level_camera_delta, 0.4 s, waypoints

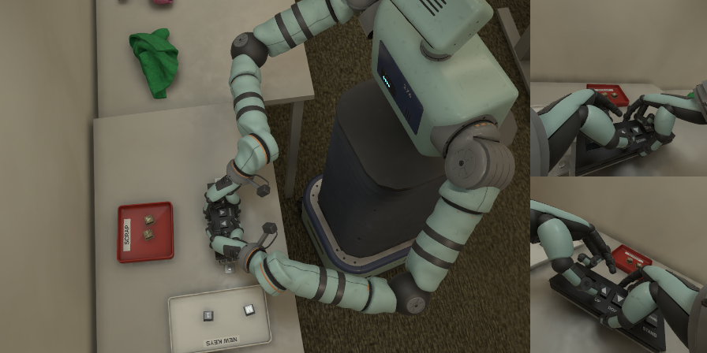R -102 1197 432, 6 92 -39, -99 0 -14, 33, tips 12 9 105, 13 71 105, 5 38 53. L -98 1163 402, -12 56 82, 99 0 14, 21, tips 13 -16 104, 13 -63 106, 5 -37 63. Camera 1239, 0 91 41, 100 0 0

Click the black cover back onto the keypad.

R500500500500500500485t502527495i502473496m500500501 L499512506500500500499t500500500i500500499m500500500
